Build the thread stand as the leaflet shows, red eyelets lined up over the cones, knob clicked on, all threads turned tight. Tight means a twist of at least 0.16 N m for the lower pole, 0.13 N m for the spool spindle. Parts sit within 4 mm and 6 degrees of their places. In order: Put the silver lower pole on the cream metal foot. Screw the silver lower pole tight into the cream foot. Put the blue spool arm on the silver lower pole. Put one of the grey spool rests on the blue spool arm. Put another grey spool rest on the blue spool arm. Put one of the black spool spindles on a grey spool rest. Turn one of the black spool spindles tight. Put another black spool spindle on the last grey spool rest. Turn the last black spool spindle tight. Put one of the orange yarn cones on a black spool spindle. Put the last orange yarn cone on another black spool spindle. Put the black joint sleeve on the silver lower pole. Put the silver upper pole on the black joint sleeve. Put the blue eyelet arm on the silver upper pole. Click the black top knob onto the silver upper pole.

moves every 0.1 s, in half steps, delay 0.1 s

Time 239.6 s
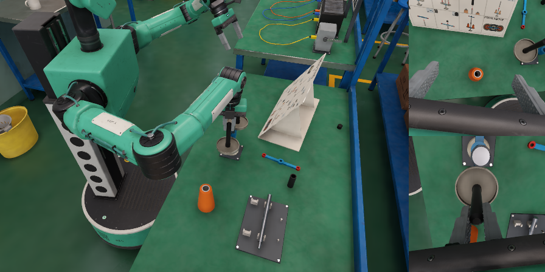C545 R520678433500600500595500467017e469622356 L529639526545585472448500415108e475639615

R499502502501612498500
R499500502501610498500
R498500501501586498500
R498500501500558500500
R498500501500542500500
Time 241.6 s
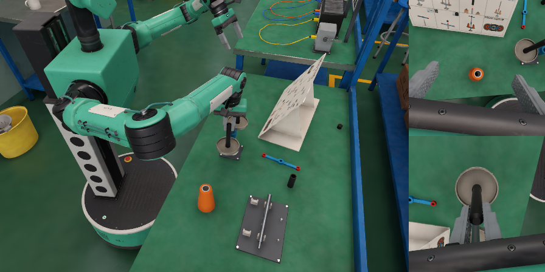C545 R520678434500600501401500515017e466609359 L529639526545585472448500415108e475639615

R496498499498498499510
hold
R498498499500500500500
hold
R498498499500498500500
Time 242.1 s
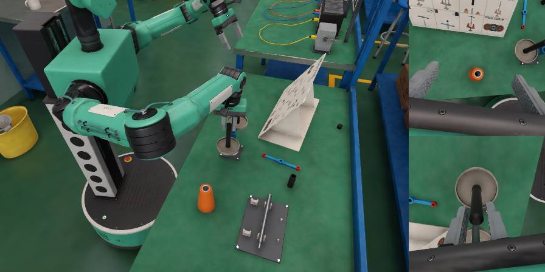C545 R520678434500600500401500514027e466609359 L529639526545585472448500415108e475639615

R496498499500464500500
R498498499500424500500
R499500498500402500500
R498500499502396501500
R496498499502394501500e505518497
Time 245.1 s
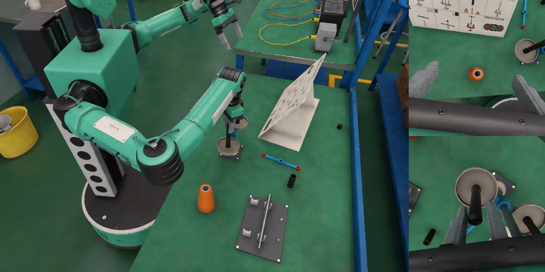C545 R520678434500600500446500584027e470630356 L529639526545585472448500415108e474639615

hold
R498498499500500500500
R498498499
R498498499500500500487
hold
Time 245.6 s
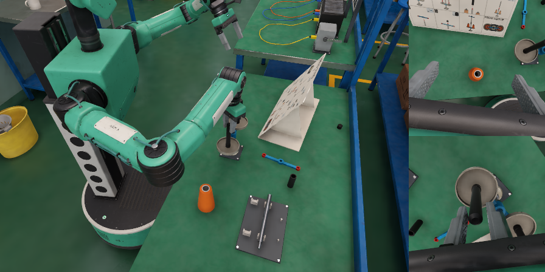C545 R520678434500600500441500581017e470630356 L529639526545585472448500415108e474639615

hold
hold
R498498499500504500500
R498498499500536500500
R498498499501576498500e498490499
R498500499501598498500
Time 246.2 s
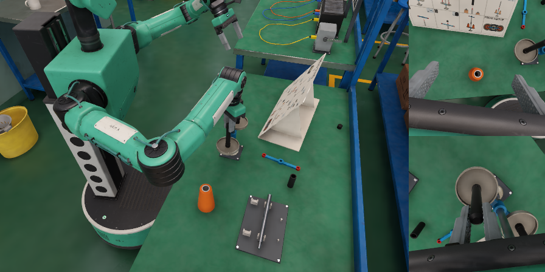C545 R520678434500600500457500590017e470629356 L529639526545585472448500415108e474639615

R498500499501604498500
R498500499500606500500
R498500499500604500500e499488502
R498500499501604498500
R498500499501606498500
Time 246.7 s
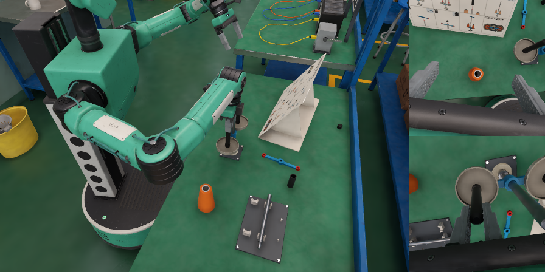C545 R520678433500600500550500586017e469626356 L529639526545585472448500415108e475639615

R498500499500606500500
R499500502500604500500e501488504
R499500502501604498500
R499500502499604498500
R499500502501604498500
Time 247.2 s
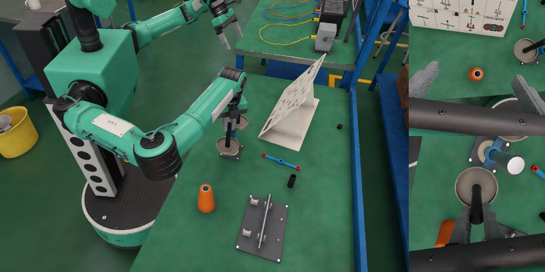C545 R520678433500600500600500506017e469623356 L529639526545585472448500415108e475639615

R499500502501604498500e498486501
R499500502501604498500
R499500502501606498500
R499500502501606498500
R498500501501604498500e501490504
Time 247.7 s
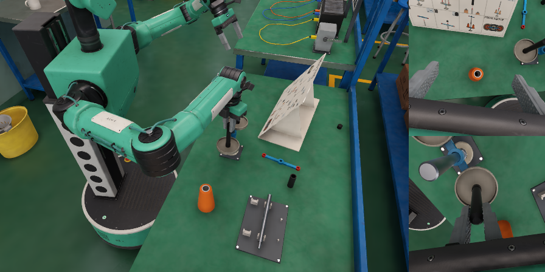C545 R520678433500600500561500420017e468620356 L529639526545585472448500415108e475639615

R498500501501604498500
R498500501501606498500e499486504
R499500502501606498500
R500500500500604500500
R500500500500604500500e498482506
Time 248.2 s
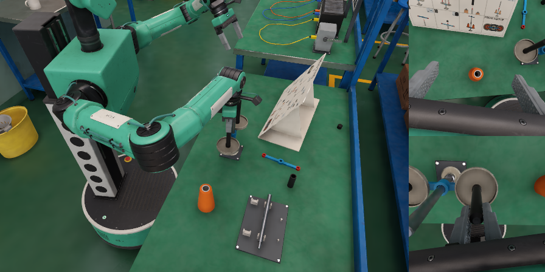C545 R520678434500600500468500405017e468616357 L529639526545585472448500415108e475639615

R498498499501604498500
R498498499501604498500
R498498499501604498500
R498498499500606500500
R498498499500602500500e498480508
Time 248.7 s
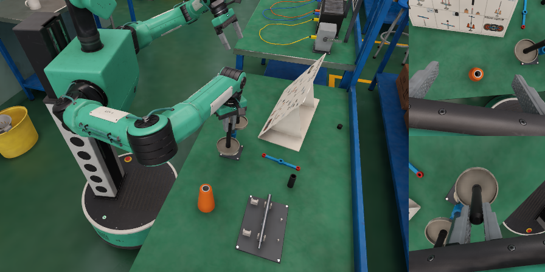C545 R520678434500600500404500473017e467612358 L529639526545585472448500415108e475639615

R499498498501570498500
R498498499501528498500
R498496499500506500500
hold
hold
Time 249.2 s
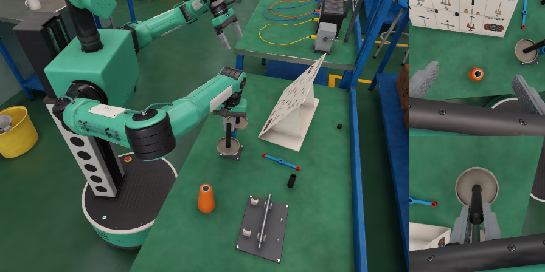C545 R520678434500600500401500515017e467609359 L529639526545585472448500415108e475639615

R496498499500500500510
hold
hold
hold
R498498499502496499500
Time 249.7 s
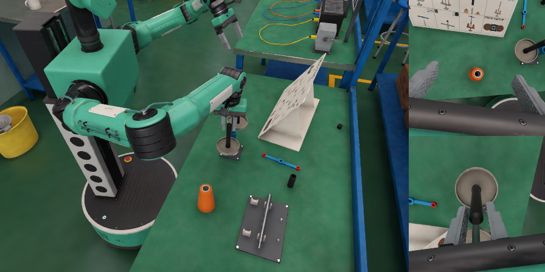C545 R520678434500600500401500515027e467609359 L529639526545585472448500415108e475639615

R498498499502464501500
R499498498500424500500
R499500498500400500500
R498500499500394500500
R498498499500396500500e506516500
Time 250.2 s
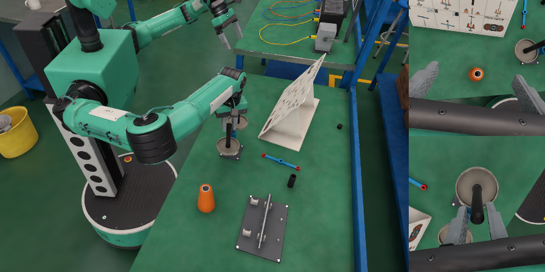C545 R520678434500600500409500458027e467614358 L529639526545585472448500415108e475639615

R498498499500396500500
R498498499500396500500
R498498499502394501500
R498500499502394501500e502512499
R499500498500396500500
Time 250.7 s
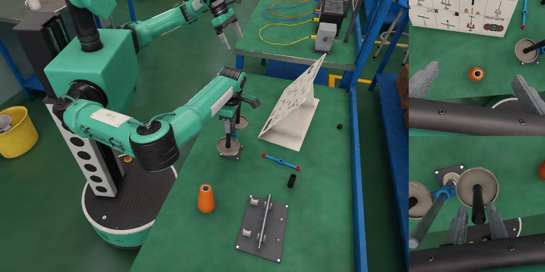C545 R520678434500600501484501401027e468618357 L529639526545585472448500415108e474639615

R498498499500394500500
R498498499500394500500
R498498499500396500500
R496498499500396500500
R498498499500394500500e502512499
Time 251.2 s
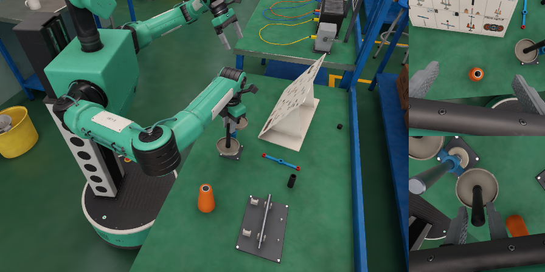C545 R520678434500600500573500432027e469622356 L529639526545585472448500415108e475639615

R498498499502394501500
R498498499502396501500
R498500499500396500500
R498500499500394500500e503506503
R498498499500394500500
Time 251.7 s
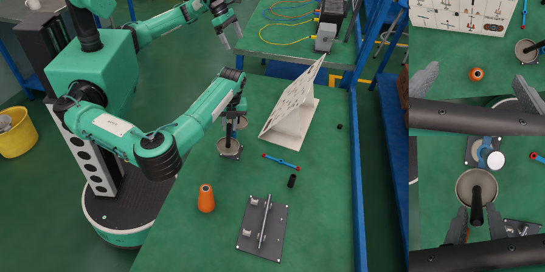C545 R520678434500600500597500523027e469625356 L529639526545585472448500415108e475639615

R498496499500396500500
R498498499500396500500
R499500498500394500500
R497500497500394500500
R496498499500396500500e503506503
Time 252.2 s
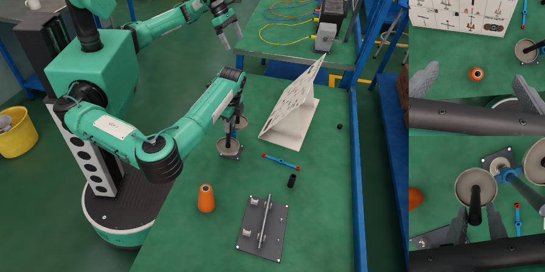C545 R520678434500600500535499594027e469628355 L529639526545585472448500415108e475639615

R498498499500396500500
R498498499500394500500
R498500499500398500500
R498498499498430499500
hold
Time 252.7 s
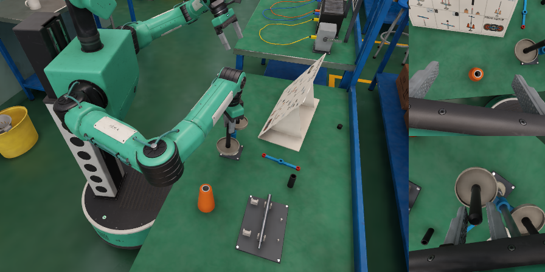C545 R520678434500600501445500583027e470630356 L529639526545585472448500415108e475639615

R498498499500494500500
hold
hold
R498498499500502500473
hold
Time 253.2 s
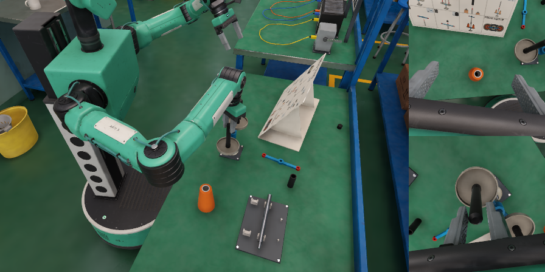C545 R520678434500600500439500580027e470630356 L529639526545585472448500415108e475639615

hold
hold
R498498499500502500500
R498498499500534500500
R498500499500576500500e499488502
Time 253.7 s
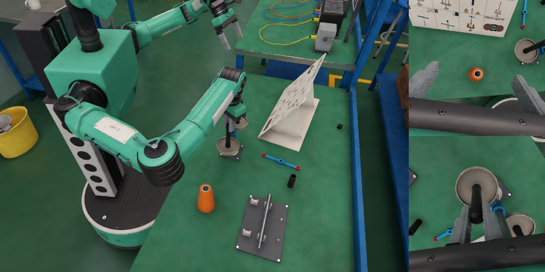C545 R520678434500600500448500586017e470630356 L529639526545585472448500415108e475639615

R498500499501600498500
R498500499501606498500
R498500499500606500500
R498500499500606500500
R498500499501604498500e499488502
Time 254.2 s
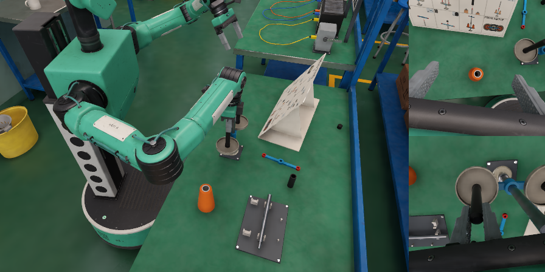C545 R520678433500600500541500591017e470628356 L529639526545585472448500415108e475639615

R498500499501604498500
R498500501500606500500
R498500501500606500500
R499500502501604498500e501488504
R499500502501604498500
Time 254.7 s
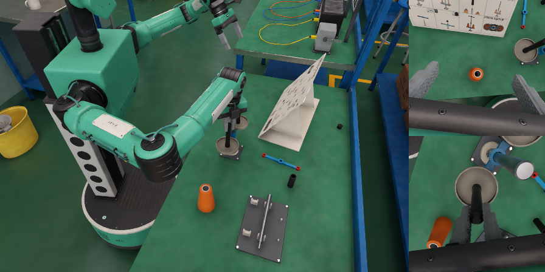C545 R520678433500600500599500517017e469624356 L529639526545585472448500415108e475639615

R499500502501606498500
R499500502501606498500
R499500502501604498500e499486504
R499500502501604498500
R499500502501606498500
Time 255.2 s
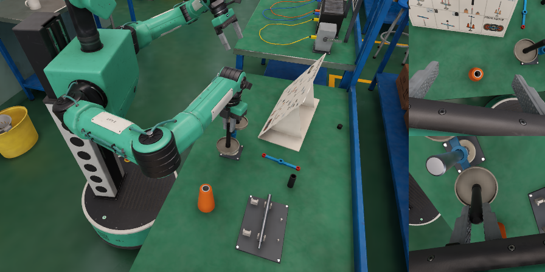C545 R520678433500600500569500428017e468621356 L529639526545585472448500415108e475639615

R499500502501606498500
R499500502501604498500e499486504
R499500502501604498500
R498500501501606498500
R498500501501606498500
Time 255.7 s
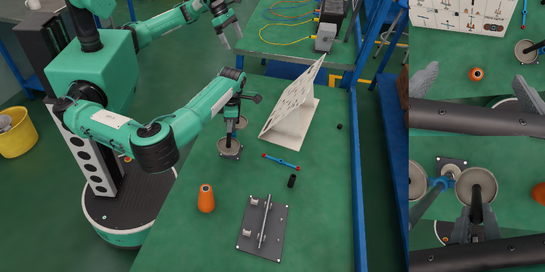C545 R520678433500600500478500403017e468617357 L529639526545585472448500415108e475639615

R498498501500604500500e500484506
R498498499500604500500
R498498499501592498500
R498498499501576498500
R499498498500558500500e500488506
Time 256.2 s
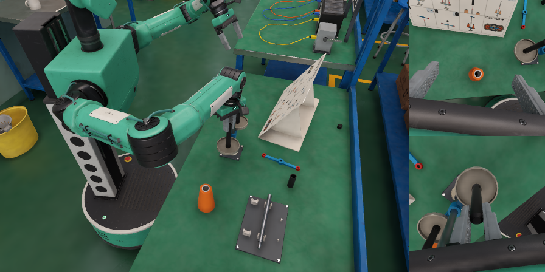C545 R520678434500600500411500454017e467614358 L529639526545585472448500415108e474639615

R501498498500544500500
R501498498499530498500
R501498498499518498500
R501498498499510498500
R501498496499508498500
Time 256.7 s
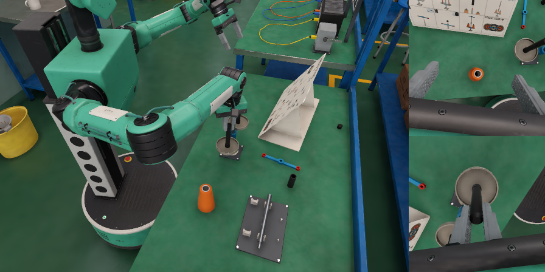C545 R520678434499600500403499478017e467612358 L529639526545585472448500415108e475639615

R501498496499508498500
R501498496499510498500
hold
hold
R501498496499500498500
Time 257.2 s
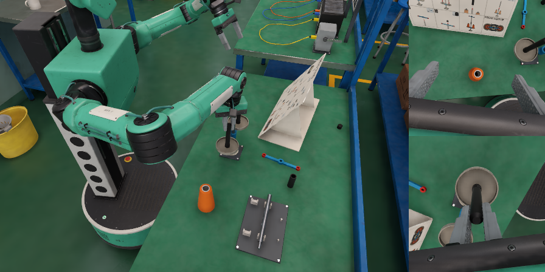C545 R520678434499600501402499483017e467612358 L529639526545585472448500415108e475639615

R503498497499498498500
R504498495499496498500
R504498495499496498500
hold
hold
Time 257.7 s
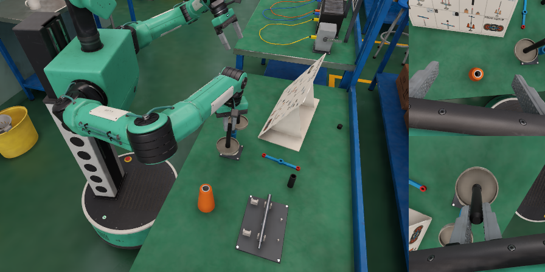C545 R520678434499600501402499480017e467612358 L529639526545585472448500415108e475639615

hold
R501498496499500496519
hold
hold
hold
R498498499500500500500
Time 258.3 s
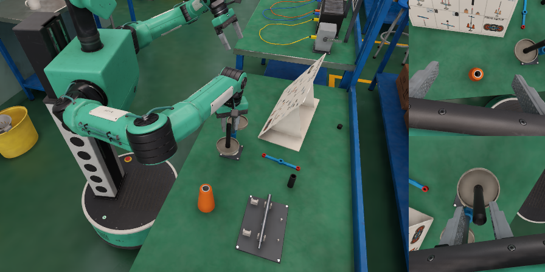C545 R521678433500600500402501480036e467612358 L529639526545585472448500415108e475639615

hold
hold
R496488499
R496476499
R495464496498498499500
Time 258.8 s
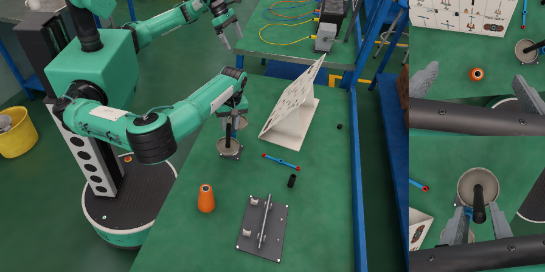C545 R520676433500600500402500480036e467611358 L529639526545585472448500415108e475639615

R493458494498494499506
R488462484499488498500
R481474472497480495505
R474494460495472495500
R470510450494468492505
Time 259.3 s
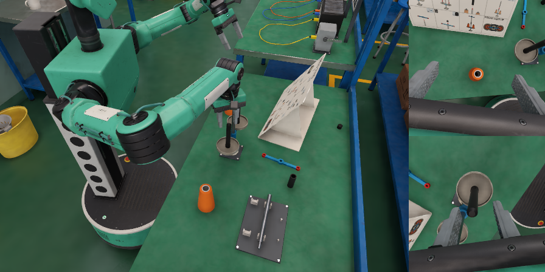C545 R517668428504600498406503466047e461608353 L529639526545585472448500415108e474639615

R471518448492464492500
R469520448492464492505
R469520448491464494500e458512457
R469520448493464494505
R471520448494464492500
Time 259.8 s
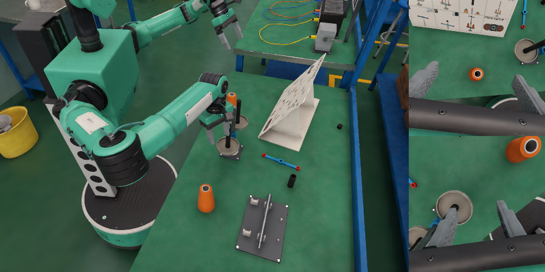C545 R509674414513599493423506436062e450612341 L529639526545585472448500415108e475639615

R469522448492464492504
R469520448492464492500
R468520450492464492505
R470520450494464492500
R470520450493464494505
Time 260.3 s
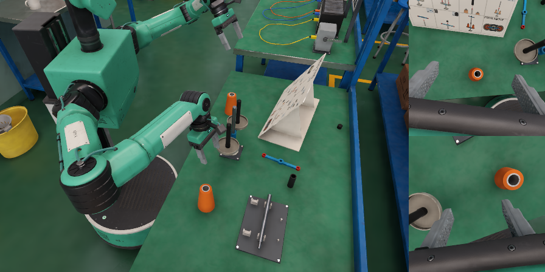C545 R501680400523597493450505414071e434620329 L529639526545585472448500415108e475639615

R468520450491464494500e433526465
R469520452492464492504e430528468
R471522455494466492500e429532472
R474526458493468494500
R482528466495476495500
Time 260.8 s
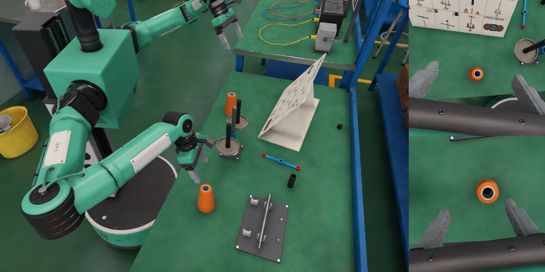C545 R493687387532595495480501402080e415629321 L529639526545585472448500415108e475639615

R490528477497482495500
R495524486
R499518496498496499500
R500508500
hold
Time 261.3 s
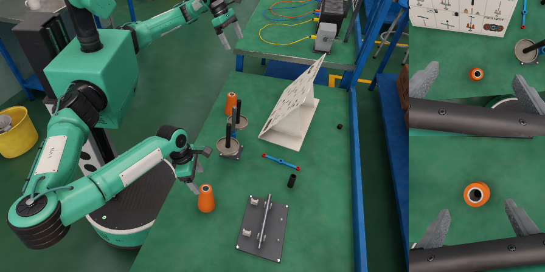C545 R493693384534594496489500401080e410632319 L529639526545585472448500415108e475639615

R498498499
hold
R500500500
R502506501
R504516501
R508528502
R512538501
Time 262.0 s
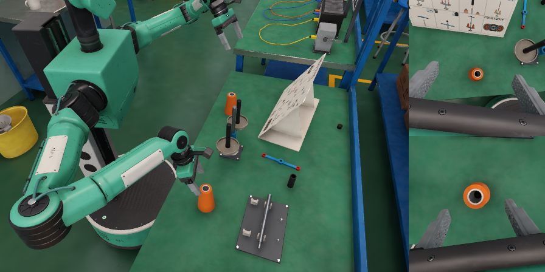C545 R494695384534594496489500401080e411633320 L529639526545585472448500415108e475639615

R516546500
R518550501
R515544500502502499500e523504506
R510536501e519500505
R508522500
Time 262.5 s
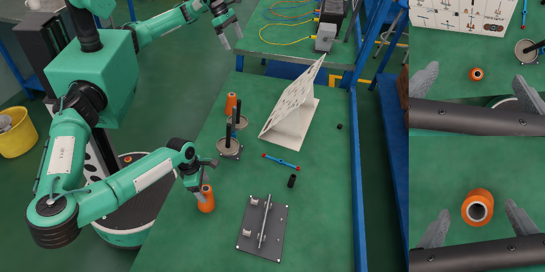C545 R498708383534594496488501401080e417635321 L529639526545585472448500415108e475639615

R504514499
hold
hold
hold
hold
hold
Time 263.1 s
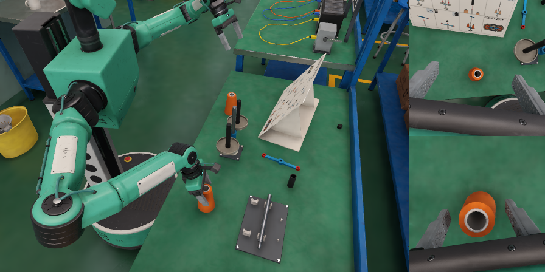C545 R499711383534594497488501401080e418635321 L529639526545585472448500415108e475639615

R499498502
R499498504
hold
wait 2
R498498499498498499460
R497498497498498501460
